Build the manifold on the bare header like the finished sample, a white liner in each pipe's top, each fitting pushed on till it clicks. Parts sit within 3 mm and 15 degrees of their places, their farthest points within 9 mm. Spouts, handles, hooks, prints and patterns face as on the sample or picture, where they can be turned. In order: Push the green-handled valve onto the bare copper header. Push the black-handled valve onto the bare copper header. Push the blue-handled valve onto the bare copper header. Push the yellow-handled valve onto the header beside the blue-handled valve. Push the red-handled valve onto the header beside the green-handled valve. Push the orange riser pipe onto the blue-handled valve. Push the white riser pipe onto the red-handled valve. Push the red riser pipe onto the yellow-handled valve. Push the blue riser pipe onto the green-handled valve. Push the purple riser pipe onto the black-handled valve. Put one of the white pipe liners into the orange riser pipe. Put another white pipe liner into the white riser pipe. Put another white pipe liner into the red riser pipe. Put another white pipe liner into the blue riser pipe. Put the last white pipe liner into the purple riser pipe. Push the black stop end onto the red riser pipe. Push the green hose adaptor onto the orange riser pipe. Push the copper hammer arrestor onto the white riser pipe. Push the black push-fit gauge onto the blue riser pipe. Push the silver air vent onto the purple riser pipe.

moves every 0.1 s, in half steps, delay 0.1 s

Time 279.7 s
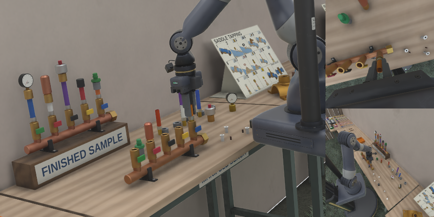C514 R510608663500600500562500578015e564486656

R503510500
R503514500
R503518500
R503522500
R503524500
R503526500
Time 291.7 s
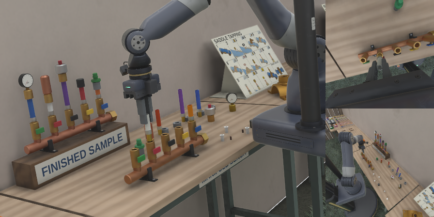C514 R477599622500600500562500578014e548497638

R503512500
R501514502
R501512502
R503510500
R503508500
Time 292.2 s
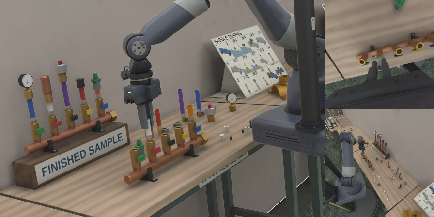C514 R477602622500600500562500578014e546498638

R501506502
R501508502
R501512502
R501514502
R501518502
R503522500
R503526500
R501528502
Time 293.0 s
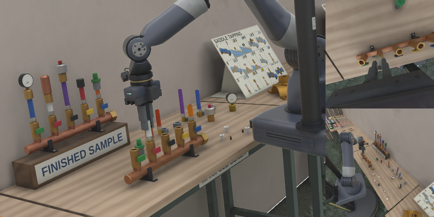C514 R477603622499600500562500578014e545499638

R501532502499500498500
R501536502
R503538500
R503542500
R501544502
R501546502
R501534502
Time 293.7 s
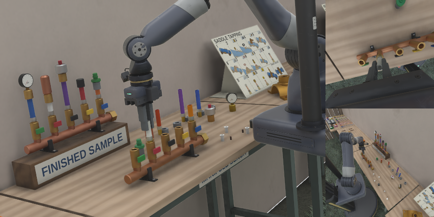C514 R477603622499600500562501578014e545499638

R501522502
R501518502
hold
hold
R500500500500500500500
hold
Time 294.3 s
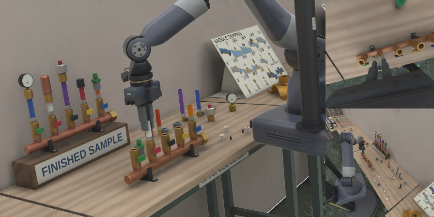C514 R477603622499600500562501578014e545499638

hold
hold
R501498502
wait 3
R503498500500500500524
hold
hold
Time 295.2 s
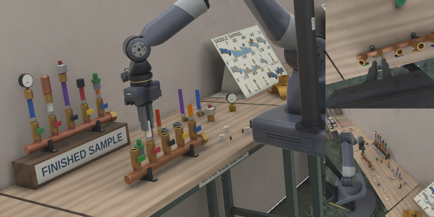C514 R477603622500600500562500578018e546499638

R501500502
hold
hold
R503496500
R503484500
